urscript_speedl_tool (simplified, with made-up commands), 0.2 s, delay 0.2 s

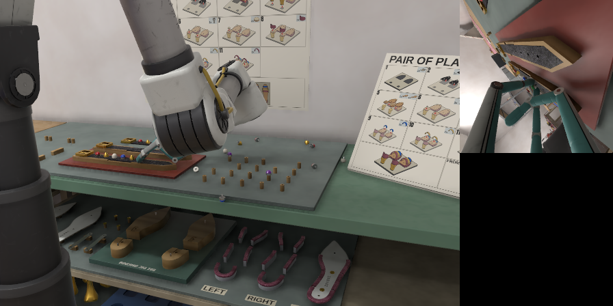R -221 328 1010, -88 47 4, 20 44 -87, 33, tips 0 -12 200, -38 -22 123, -11 7 200. Base. Camera 361, -1 30 95, 100 3 0

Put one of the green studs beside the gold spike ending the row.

speedl(in_tool([0.000, 0.000, 0.000, 0.00, 0.00, 0.00]), a=5)
rq_move(208)
set_thumb([0.000, -0.032, 0.001])
set_index([0.000, 0.000, 0.000])
set_middle([-0.035, 0.035, 0.008])
set_base([0.000, 0.000, 0.00])
